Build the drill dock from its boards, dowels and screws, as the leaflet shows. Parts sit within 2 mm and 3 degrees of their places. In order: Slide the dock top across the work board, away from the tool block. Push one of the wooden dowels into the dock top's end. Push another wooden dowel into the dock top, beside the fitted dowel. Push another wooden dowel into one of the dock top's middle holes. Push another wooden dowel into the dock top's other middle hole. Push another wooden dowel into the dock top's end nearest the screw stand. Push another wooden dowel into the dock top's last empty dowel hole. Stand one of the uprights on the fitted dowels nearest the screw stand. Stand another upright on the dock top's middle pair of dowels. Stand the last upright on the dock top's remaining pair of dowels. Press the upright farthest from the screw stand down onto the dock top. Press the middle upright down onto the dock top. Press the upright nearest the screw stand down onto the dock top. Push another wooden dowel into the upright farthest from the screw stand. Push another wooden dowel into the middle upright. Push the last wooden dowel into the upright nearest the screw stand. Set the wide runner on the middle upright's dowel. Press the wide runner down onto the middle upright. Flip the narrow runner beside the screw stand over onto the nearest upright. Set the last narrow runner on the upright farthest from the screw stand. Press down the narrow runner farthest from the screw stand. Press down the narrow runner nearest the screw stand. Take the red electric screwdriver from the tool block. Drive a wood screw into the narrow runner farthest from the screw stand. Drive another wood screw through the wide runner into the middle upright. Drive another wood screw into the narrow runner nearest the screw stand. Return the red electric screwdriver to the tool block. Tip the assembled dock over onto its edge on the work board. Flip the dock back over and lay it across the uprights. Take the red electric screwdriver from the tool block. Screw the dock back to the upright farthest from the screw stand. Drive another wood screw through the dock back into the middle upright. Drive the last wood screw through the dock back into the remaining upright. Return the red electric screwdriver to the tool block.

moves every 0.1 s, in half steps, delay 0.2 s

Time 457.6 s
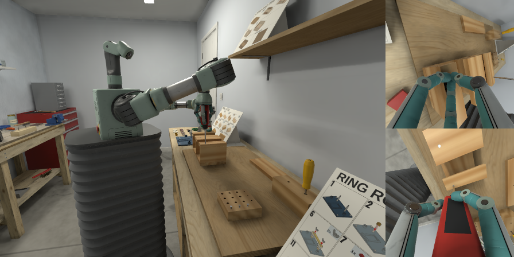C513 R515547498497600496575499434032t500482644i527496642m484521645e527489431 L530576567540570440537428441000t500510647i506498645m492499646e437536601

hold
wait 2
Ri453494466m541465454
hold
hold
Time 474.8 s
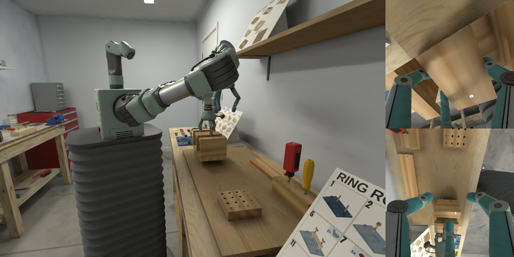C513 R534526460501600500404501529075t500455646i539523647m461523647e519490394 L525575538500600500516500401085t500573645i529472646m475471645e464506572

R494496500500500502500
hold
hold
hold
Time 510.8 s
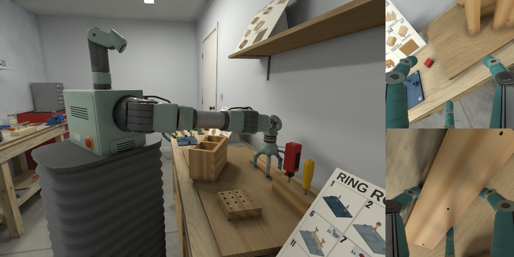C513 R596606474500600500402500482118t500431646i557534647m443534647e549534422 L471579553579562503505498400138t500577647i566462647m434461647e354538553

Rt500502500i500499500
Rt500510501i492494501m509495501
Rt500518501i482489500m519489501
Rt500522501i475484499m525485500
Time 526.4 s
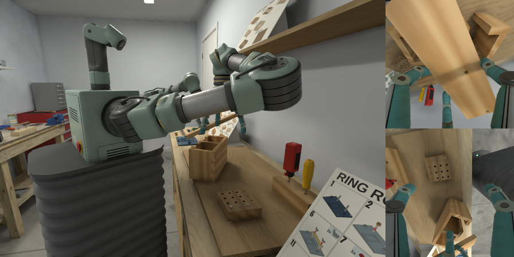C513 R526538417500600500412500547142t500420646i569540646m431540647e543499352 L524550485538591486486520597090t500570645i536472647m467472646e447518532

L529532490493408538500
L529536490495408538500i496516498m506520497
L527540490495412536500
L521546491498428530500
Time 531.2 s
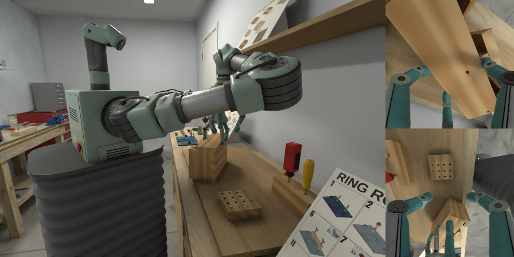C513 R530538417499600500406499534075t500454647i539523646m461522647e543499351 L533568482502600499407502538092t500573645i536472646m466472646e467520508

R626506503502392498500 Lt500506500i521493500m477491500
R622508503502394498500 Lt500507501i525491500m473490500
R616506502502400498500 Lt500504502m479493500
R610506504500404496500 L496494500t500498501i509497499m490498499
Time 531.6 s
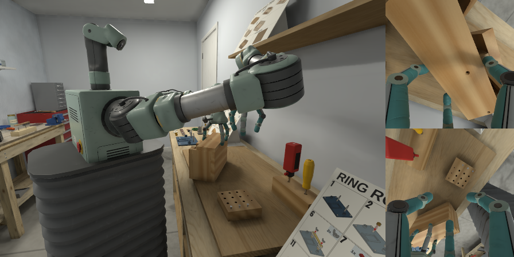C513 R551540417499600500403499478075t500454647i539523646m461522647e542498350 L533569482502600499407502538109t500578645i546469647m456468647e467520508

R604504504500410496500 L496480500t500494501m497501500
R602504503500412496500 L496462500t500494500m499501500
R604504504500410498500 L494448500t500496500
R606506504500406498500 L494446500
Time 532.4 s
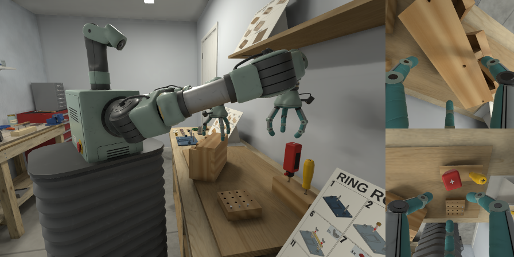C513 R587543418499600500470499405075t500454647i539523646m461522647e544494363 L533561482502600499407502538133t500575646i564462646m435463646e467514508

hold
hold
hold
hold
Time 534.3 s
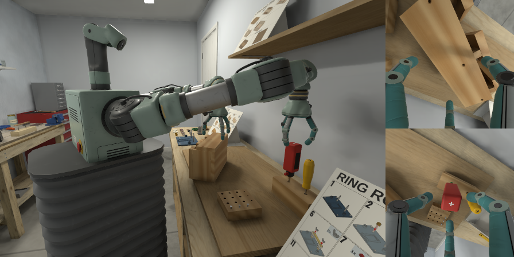C513 R594552418500600500514500401075t500454647i539523646m461522647e546498366 L533560482502600499407502538133t500575646i564462646m435463646e467514508

R496598500
R494578500
R494556500
R494532502
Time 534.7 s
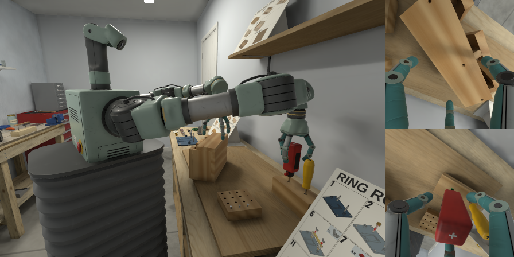C513 R594569419500600500519500402075t500454647i539523646m461522647e548507365 L533560482502600499407502538133t500575646i564462646m435463646e467514508

hold
hold
hold
hold
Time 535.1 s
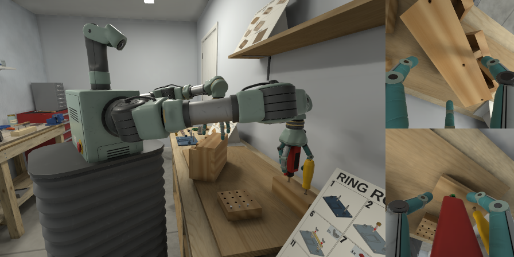C513 R594576419500600500519500402075t500454647i539523646m461522647e548511364 L533560482502600499407502538133t500575646i564462646m435463646e467514508

hold
hold
Ri501500500
hold
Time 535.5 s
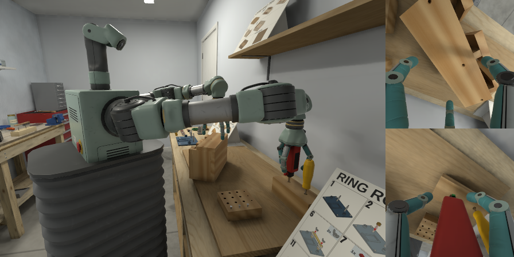C513 R594576419500600500519500402075t500454647i539523646m461522647e548511364 L533560482502600499407502538133t500575646i564462646m435463646e467514508

hold
hold
Rt500505500m505498500
hold
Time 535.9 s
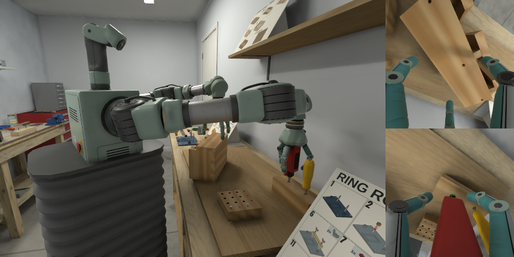C513 R594576419500600500519500402075t500454647i540523646m461522647e548511364 L533560482502600499407502538133t500575646i564462646m435463646e467514508

Rt500505500m505497500
Rt500505500m504497500
Rt500505500m504497500
Rt500505500m505497500
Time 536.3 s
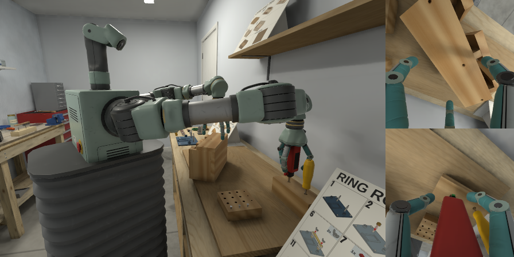C513 R594576419500600500519500402069t500459647i540523646m465521647e548511364 L533560482502600499407502538133t500575646i564462646m435463646e467514508

Rt500505500m505497500
Rt500505500m505497500
Rt500505500m505497500
Rt500505500m505497500
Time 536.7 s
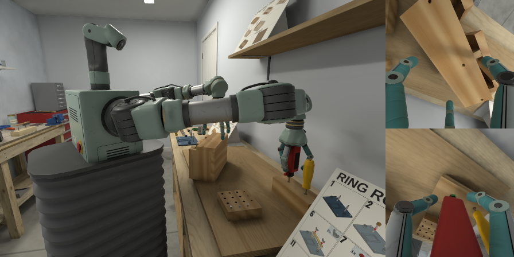C513 R594576419500600500519500402061t500465647i540523646m470517647e548511364 L533560482502600499407502538133t500575646i564462646m435463646e467514508

Rt500505500m502499500
Rt500505500m500500499
Rt500505500
Rt500505500
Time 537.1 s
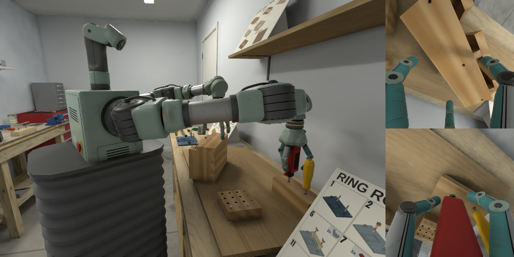C513 R594576419500600500519500402054t500472647i540523646m474515647e548511364 L533560482502600499407502538133t500575646i564462646m435463646e467514508

Rt500505500
Rt500516493i477487494m522488491
Rt500531481i457475479m540477473
Rt500541468i450472464m548472454
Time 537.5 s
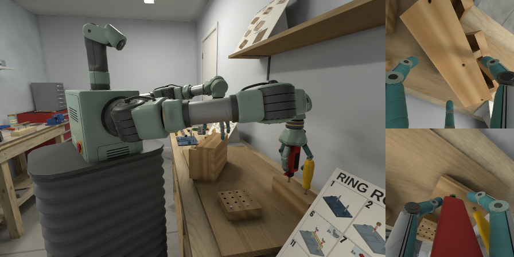C513 R594576419500600500519500402051t500476647i540523646m473515646e548511364 L533560482502600499407502538133t500575646i564462646m435463646e467514508

R498492498i455476468m547473454 L496486500
R498478496i458484473m547473454 L496468500
R498456496i458486473m546472454 L496450498
R498428498 L496440498
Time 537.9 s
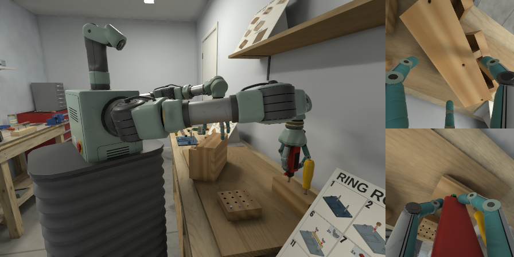C513 R594576419500600501519501402036t500480645i528510643m477513645e548511364 L533560482502600499407502538133t500575646i564462646m435463646e467513508

R496408498 L494444498
R494398500498498498500i457487473m546471454
R496404500 L494482500
R496422500
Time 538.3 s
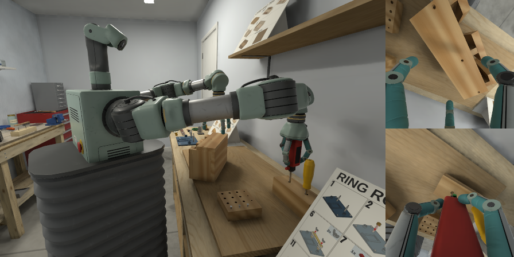C513 R594569419500600501519501402036t500480645i528510643m477513645e547507364 L533552482502600499407502538133t500575646i564462646m435463646e467508507

R496446500
R496466502i457487473m546470452
hold
Ri457488474
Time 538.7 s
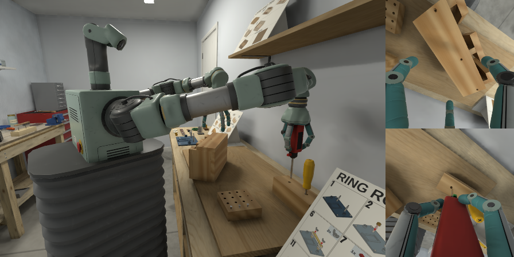C513 R594556419500600501520501402035t500481645i528511644m476513645e546500365 L533550482502600499407502538133t500575646i564462646m435463646e467506506

hold
Rt499537471i457488475m546470451
hold
Rt499537471i458489475m547470450
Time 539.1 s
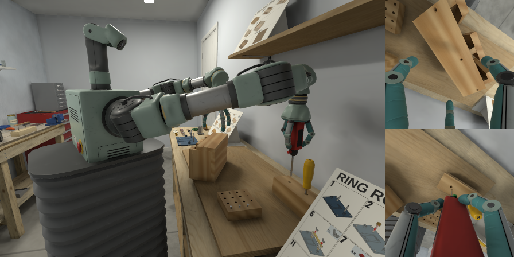C513 R594554419500600500520500402035t500481645i528512644m476512645e546499366 L533550482502600499407502538133t500575646i564462646m435463646e467506506

L494496500
hold
Rt499537471i461486476m548472452
hold
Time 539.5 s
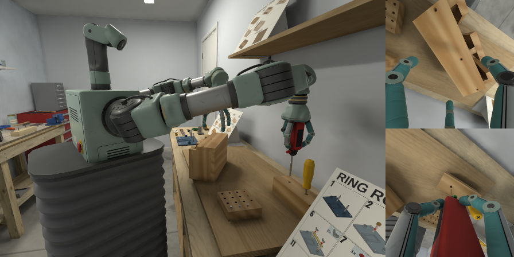C513 R594554419500600500520500402035t500481645i526515644m474510645e546499366 L533550482502600499407502538133t500575646i564462646m435463646e467506506

Rt499537471i463483476m549474451
Rt499536472m550475451
Rt498536472i465482477m551476450
Rt498536472
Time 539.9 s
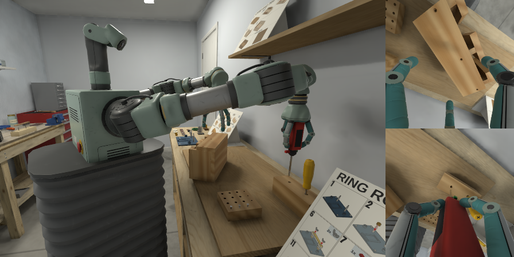C513 R594554419500600500520500402035t500481644i523517644m472507645e546499366 L533550482502600499407502538133t500575646i564462646m435463646e467506506

Rt498536472i465481477m551476451 B501504497
Rt498536472i466481477 B503512492
Rt498536472 B506522485
Rt498536472i466481478m551476450 B509531478
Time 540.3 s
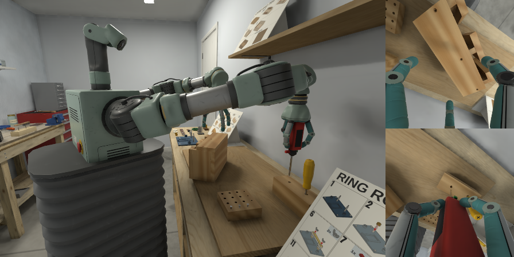C513 R594554419500600500520500402035t500481644i524517644m472508645e546499366 L533550482502600499408502538133t500575646i564462646m435463646e467506506

Rt498536472 B511540473
Rt498536472i467481478m551477450 B513548468
Rt497536472 L494498502 B516554463
Rt497536472i467480478 B518559458
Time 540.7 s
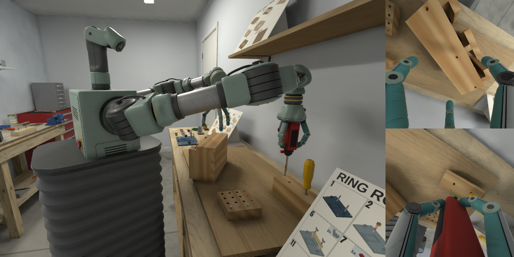C513 R589554420500600500514500401035t500481644i524516644m473508645e538499370 L532550486502600499410502543133t500575646i564462646m435463646e467506515

Rt497536472 B519564455
Rt497536472 B520568453
Rt497536472 B521570452
Rt497536472 B521570451
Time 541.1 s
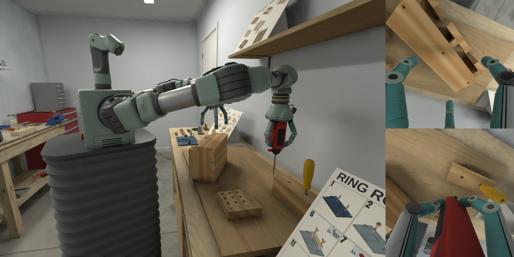C513 R579554423500600500503500400035t500481644i524516644m473508645e523499379 L530550495502600499415502553133t500575646i564462646m435463646e469506531

R496494502t497536472i467480478 B521570451
Rt497536472 B521569452
Rt497536472m551477449 B520566454
Rt497536472 B518561457
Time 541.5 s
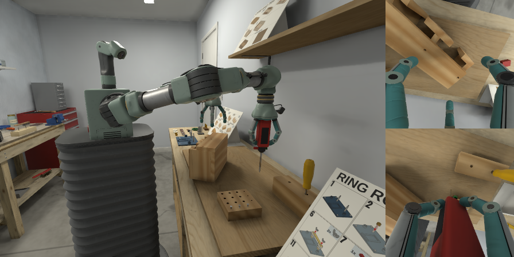C513 R567554428501600500489500401035t500481644i524516644m473508645e506499393 L529550507502600499424502564133t500575646i564462646m435463646e473506550

Rt497536473i467479478m551477450 B516556461
Rt497536473 B515550466
Rt497536473 B513543471
Rt497536473 B510535476
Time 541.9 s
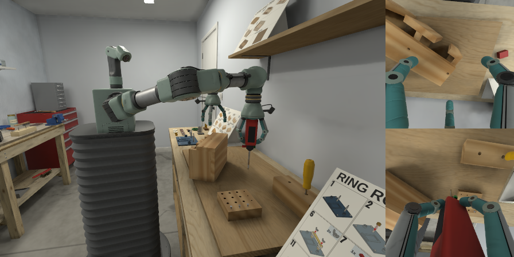C513 R558554434500600500476500403035t500481644i525516644m473509645e492499406 L530550517501600498432502573133t500575646i564462646m435463646e480506566

Rt497536473m551477449 B507526482
Rt497536473 B504517488
Rt497536473 B502508494
Rt497536473
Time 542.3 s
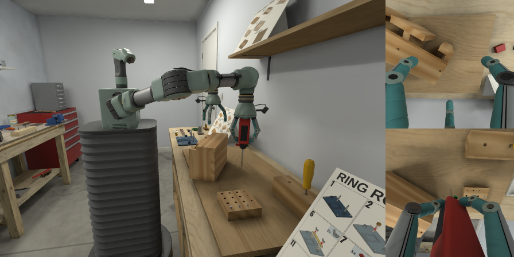C513 R553554438500600500469500405035t500481644i525515644m473509645e485499415 L531550523501600498438502578133t500575646i564462646m435463646e485506576

Rt497536473i467479478
Rt497536473
Rt497536473m551478449
Rt497536473
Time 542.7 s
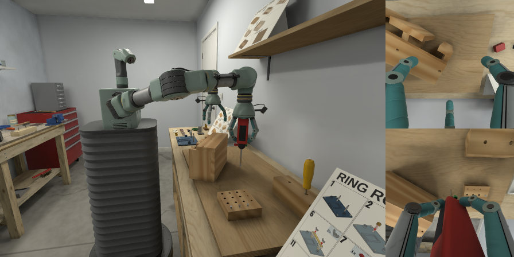C513 R552554438501600500468500405035t500481644i525515644m473509645e484499416 L531550523501600498439502579133t500575646i564462646m435463646e485506577

Rt497536473
Rt497536473
Rt497536473
Rt497536473
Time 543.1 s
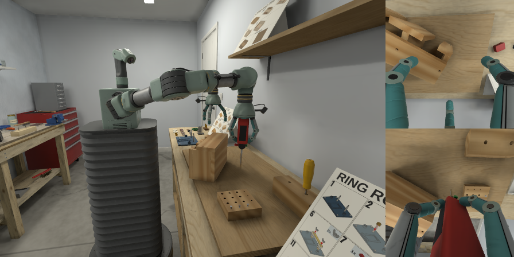C513 R553554438500600500469500405035t500482644i525515644m474509645e484499416 L531550524501600498438502579133t500575646i564462646m435463646e485506578

Rt497535473
Rt497535473
Rt497535473
R496494500t497535473 Lt500497500i497502500m503502500
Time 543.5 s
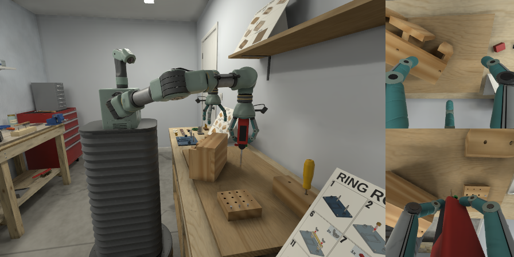C513 R552554438500600500468500405034t500482644i525515644m474509645e484499416 L531550523501600498439502579133t500575646i564462646m435463646e485506577

R493496481t497535473 Lt500495500i495503500m505503500
R491498455t497535473
R486502419t497535473 Lt500497500i496503500m504503500
R484504389500502498500t497535473 Lt500498500i495503500m504503500
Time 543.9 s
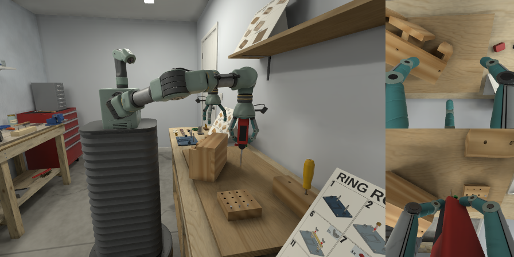C513 R552554437500600500469500405034t500482644i525515644m474509645e484499416 L531550523501600498438502579127t500572646i562464647m438464647e485506577

R480506368t497535473 Lt500498500m505503500
R480508358t497535473m551478448 Lt500497500i495503500m505502500
R480508358498500498500t497535473 Lt500496500i495503500m505502500
R480510362498500498500t497535474i467479478m551478449 Lt500496500i495503500m505503500
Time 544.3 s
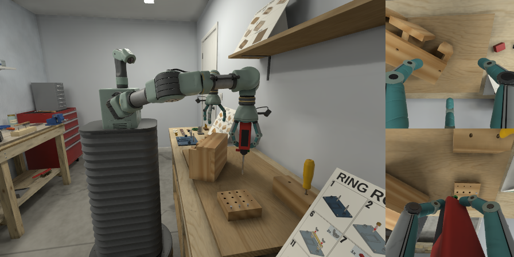C513 R551556422501600500468501405034t500482644i525515644m474509645e480501410 L531550523501600498439502579116t500568647i556468646m443468647e485506577

R482522386t497535474 Lt500496500i495503500m505503500
R486536415t497535474 Lt500496500i495503500m505503500
R489534453t497535473i466479478m551477448 Lt500496500i495503500m505503500
Rt497535474 Lt500496500i495503500m505503500
